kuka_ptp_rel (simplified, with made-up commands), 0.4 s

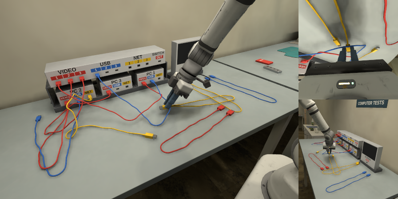R joints 17 18 128 54 36 -116, 508 -26 47, 30 41 -86, -81 59 0, 13. Torso joints 404. Camera 141 381 412, 65 -55 -53, -67 -74 -5

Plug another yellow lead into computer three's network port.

PTP_REL {A1 -8.70, A2 -8.63, A3 5.75, A4 -16.48, A5 -8.22, A6 35.41}
GRIP(6.7)
